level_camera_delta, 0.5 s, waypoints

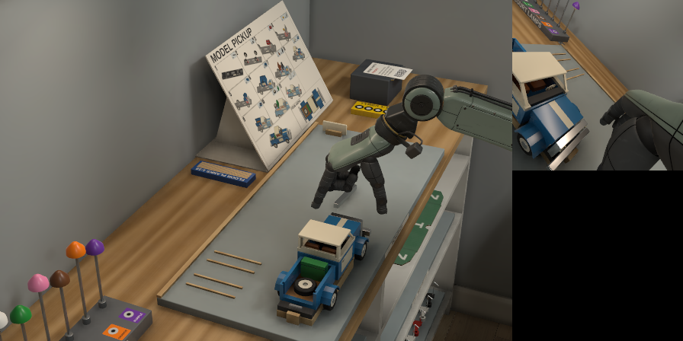R 168 854 1350, 0 100 2, -99 -1 16, 76, tips 20 -8 148, 19 121 150, 8 52 90, -13 48 79. Camera 937, -1 50 87, 100 2 0

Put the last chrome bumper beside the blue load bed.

R503507563499432499499t500501500i500500499m500500500r500500500
